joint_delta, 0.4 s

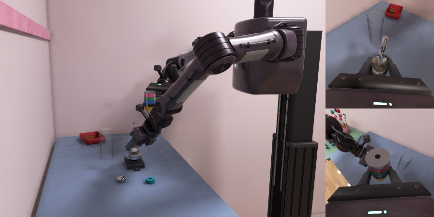R joints 94 76 -115 129 -18 -5 -101, 476 -117 226, 50 65 -58, 79 -61 0, 47. L joints 86 29 -125 96 -6 -17 -84, 552 -21 80, 48 -55 -68, -76 -65 0, 46. Torso joints 797. Base. Camera 577 1167 452, -12 -98 -18, -99 12 1

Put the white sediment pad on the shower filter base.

R500501500500501500500490 L480490495479516502489516 B500500500
